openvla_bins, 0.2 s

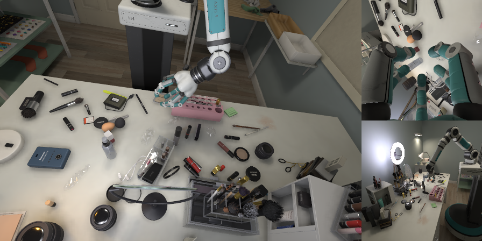R -69 -92 666, -79 42 44, 38 91 -18, 47, tips 0 -32 146, 31 -10 146, 19 26 147, -19 26 147, -31 -10 147. Base. Camera 661, 14 -59 -80

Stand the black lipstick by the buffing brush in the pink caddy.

89 133 129 95 179 167 76 128 128 128 128 128 128 128 128 128 128 128 128 128 128 128 128 128 128
